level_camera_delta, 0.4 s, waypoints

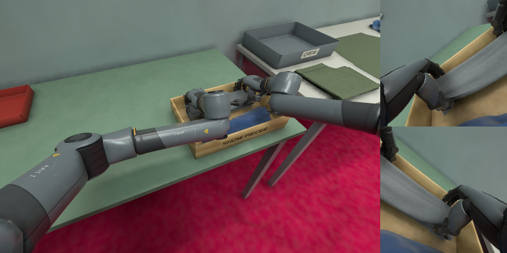R 222 483 597, -12 96 26, -37 -29 88, 59, tips 16 10 123, 27 86 125, 6 85 125, -15 79 121. L 30 482 519, -10 96 26, 38 28 -88, 59, tips 16 -7 124, 27 -83 124, 6 -83 125, -15 -76 121. Base. Head 0 49. Camera 535, 0 75 66, 100 0 0

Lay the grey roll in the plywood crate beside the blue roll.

R501505495493499497485t502512500i500493500m500495499r500500500 L502505496493500497485t502486500i500507500m500506499r500500500 B500500500 E500500
